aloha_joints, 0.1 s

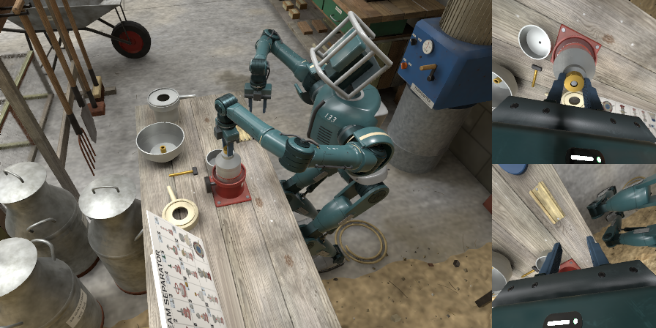R joints 115 68 -94 135 -69 96 -2, 300 -238 927, -1 1 -100, -94 34 1, 48. L joints 113 10 -99 76 -67 91 75, 486 3 960, 1 -1 -100, -19 98 -1, 33. Torso joints 262. Base. Camera 653 885 1854, -18 -65 -74, -97 25 1
[1.969, 0.183, -1.726, 1.323, -1.178, 1.581, 1.301, 0.30, 2.003, 1.187, -1.638, 2.355, -1.206, 1.682, -0.038, 0.43, 0.262, 0.000, 0.000, 0.000]

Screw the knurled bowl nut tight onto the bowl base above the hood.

[1.938, 0.183, -1.681, 1.320, -1.220, 1.618, 0.874, 0.20, 2.004, 1.187, -1.637, 2.356, -1.205, 1.682, -0.037, 0.43, 0.262, 0.000, 0.000, 0.000]
